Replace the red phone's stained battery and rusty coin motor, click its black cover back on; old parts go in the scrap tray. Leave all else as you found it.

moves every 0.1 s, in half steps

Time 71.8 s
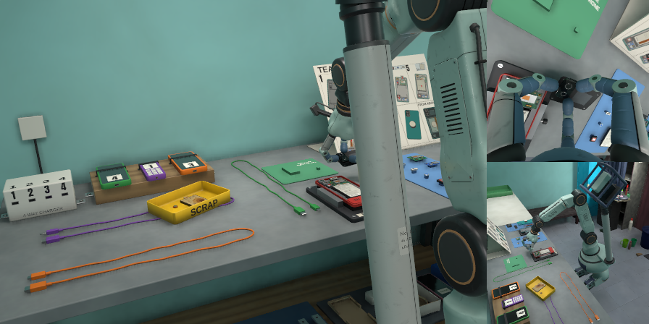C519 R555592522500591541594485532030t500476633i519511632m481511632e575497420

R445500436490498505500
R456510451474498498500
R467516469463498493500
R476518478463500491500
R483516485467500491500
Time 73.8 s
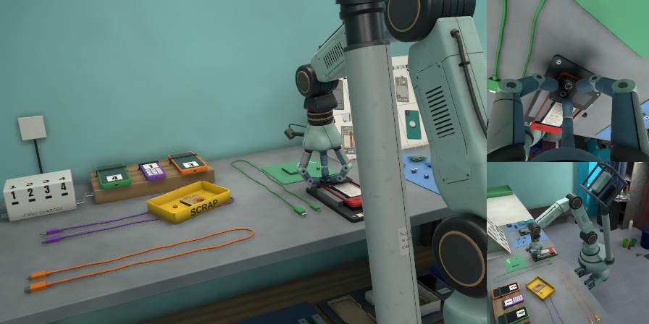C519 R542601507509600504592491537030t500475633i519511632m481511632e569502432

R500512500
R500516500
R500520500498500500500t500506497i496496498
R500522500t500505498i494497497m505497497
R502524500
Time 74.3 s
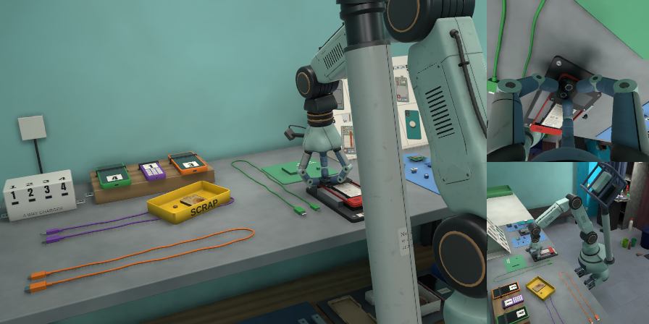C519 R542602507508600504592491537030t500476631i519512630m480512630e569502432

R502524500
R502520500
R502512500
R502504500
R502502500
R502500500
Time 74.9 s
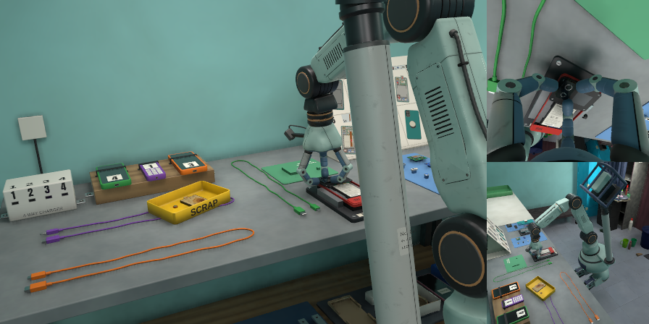C519 R542602507508600503592491537030t500476631i519511631m480511631e569502432

R502500500
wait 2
R500500500t500503499i497498499m503499499
Rt500500499i499500500m501500500
Rt500498500i502501500m498501500
R502498500t500497500m497501500
hold
R500496500i503501500m498501500
R498494500i503501501m499501501
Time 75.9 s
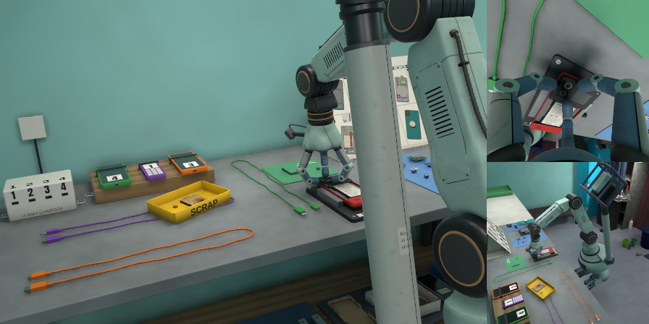C519 R542601507509600503592491537035t500473632i521512631m478512631e569502432

R498490500i502501501m499501501
R500486500t500500501i501501501
R502484500
R502484500
R500486500
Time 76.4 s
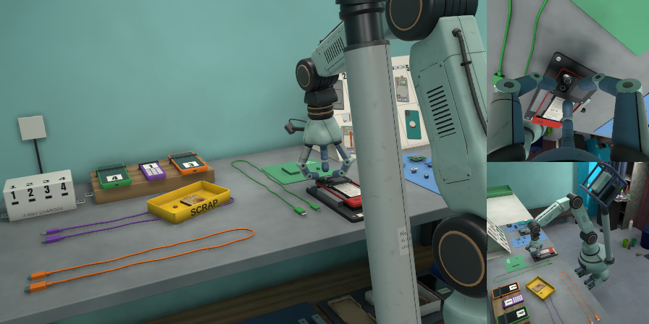C519 R542597507509600503592491537038t500472633i523513633m477513632e569501431

R498490500
hold
hold
hold
R502490498504500502500t500494503i511506508m490506508
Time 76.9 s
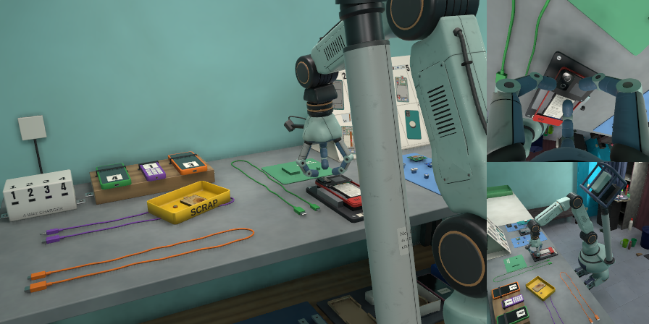C519 R542596507508600503592491537039t500472633i523513633m476513633e569501430

R502478498510500503500t500486511i521512514m480512514
R503464494519500507500t500476513i520512512m480512512
R503452490523500508500
R507440481527500510500t500490503
R510434475531500512500
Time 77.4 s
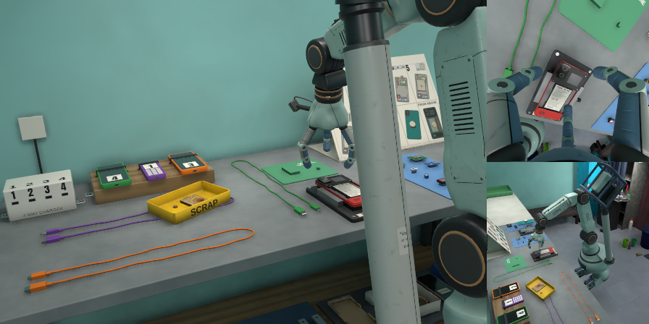C519 R543583504501597523593490535088t500448647i545526647m455526646e576496417

R513430467533500513500
R515432461533500513500
R515438459529500512500
R515446461525500508500
R512460469519500507500
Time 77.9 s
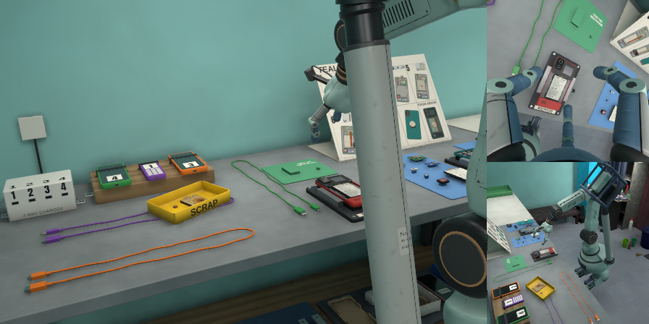C519 R546566495491587549594491533088t500448646i545526647m455526646e589493389

R508474477512500505500
R505486488
hold
hold
hold
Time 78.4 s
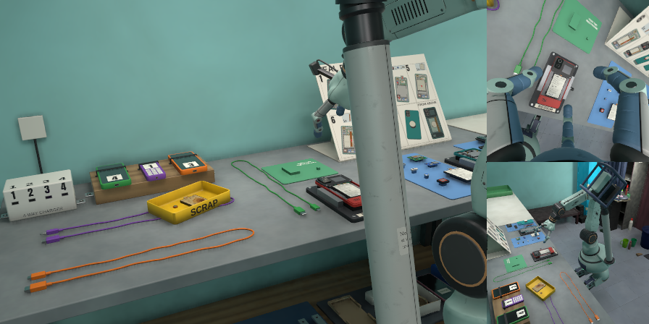C519 R547564493490585552594491533088t500448646i545526647m455526646e592494383

hold
hold
hold
hold
hold
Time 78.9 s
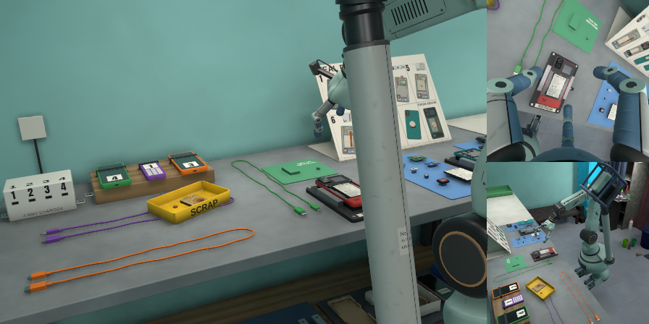C519 R547564493490585552594491533088t500448646i545526647m455526646e592494383

hold
hold
hold
hold
hold
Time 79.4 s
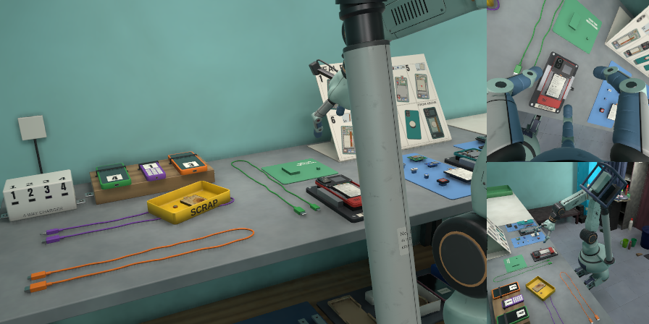C519 R547564493490585552594491533088t500448646i545526647m455526646e592494383

done
